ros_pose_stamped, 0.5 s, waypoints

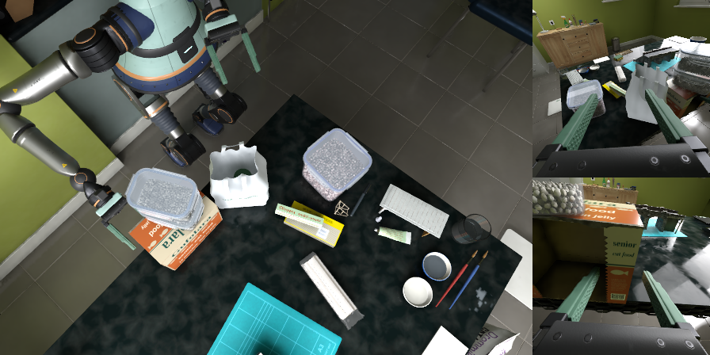R 446 -516 821, 94 -1 -34, -1 -100 0, 72. L 430 -53 1088, 84 -39 -37, -42 -91 0, 80. Camera 838 -451 1841, -22 28 -94, 76 64 1
right_pose: {position: {x: 0.4464, y: -0.5160, z: 0.8206}, orientation: {x: 0.818, y: -0.005, z: 0.576, w: 0.005}}
right_gripper: {position: 0.0723}
left_pose: {position: {x: 0.4301, y: -0.0532, z: 1.0884}, orientation: {x: 0.808, y: -0.181, z: 0.548, w: 0.121}}
left_gripper: {position: 0.0800}

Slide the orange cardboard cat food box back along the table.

right_pose: {position: {x: 0.4681, y: -0.5161, z: 0.8199}, orientation: {x: 0.818, y: -0.006, z: 0.575, w: 0.005}}
left_pose: {position: {x: 0.4302, y: -0.0531, z: 1.0884}, orientation: {x: 0.808, y: -0.181, z: 0.548, w: 0.121}}
